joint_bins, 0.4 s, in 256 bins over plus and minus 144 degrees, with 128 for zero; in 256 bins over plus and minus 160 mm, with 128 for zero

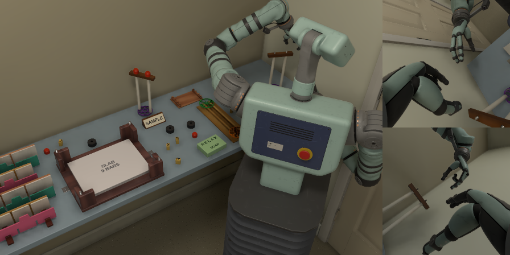R joints 21 15 -43 120 -38 -37 60, 473 32 169, 85 35 -39, 30 28 91, 81, tips 13 -10 103, 18 89 104, 3 90 105. L joints 78 50 -34 99 120 -103 -20, 531 113 291, 50 7 -86, 19 96 19, 26, tips 13 -13 104, 13 -66 106, 5 -36 62. Torso joints 251. Base. Camera -1103 -78 1221, 70 28 -66, 37 -93 0

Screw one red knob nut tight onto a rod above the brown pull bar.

128 128 128 128 128 128 128 255 128 128 128 128 128 128 128 128 128 135 131 121 133 125 126 147 82 128 128 128 128 128 128 128 128 128 128 128 128 128
